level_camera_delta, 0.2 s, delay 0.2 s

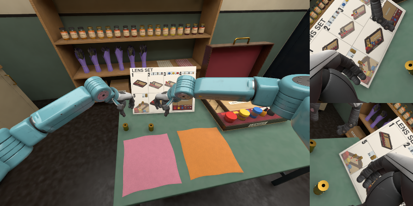R 36 433 424, 0 100 1, -55 0 84, 48, tips 15 15 124, 21 79 125, 4 78 125. L -138 433 424, 0 100 0, -42 0 -91, 48, tips 15 -15 124, 21 -78 126, 4 -78 125. Base. Head -5 42. Camera 596, 0 67 74, 100 0 0

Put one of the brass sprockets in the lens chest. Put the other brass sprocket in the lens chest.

R500500500500500500501t500499500i500500500m500500500 L500500501500500500501t500500499i500500500m500500500 B501516500 E501500
